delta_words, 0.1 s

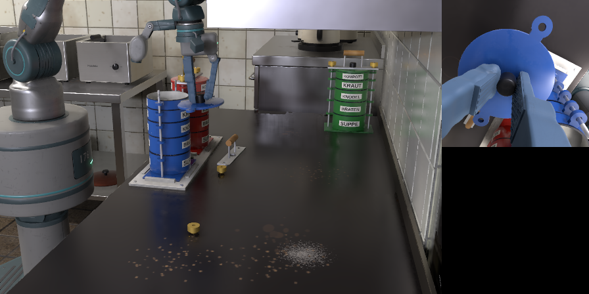R -60 275 1204, 7 100 -1, -100 7 6, 19. Base. Camera 505, 0 32 95, 100 0 0

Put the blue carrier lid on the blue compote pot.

R left 21 up 35 away 35 ccw 3 tipleft 3 close 19 B500500500
